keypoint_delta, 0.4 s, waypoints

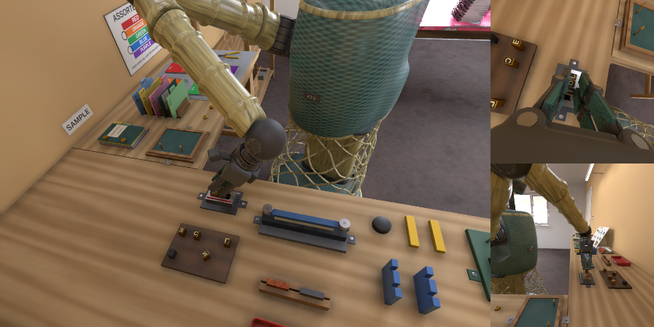R -110 536 411, -54 83 15, 28 1 96, 17. Camera 612, -6 74 67, 100 8 0

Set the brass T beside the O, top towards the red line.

R499506500502501507498501495
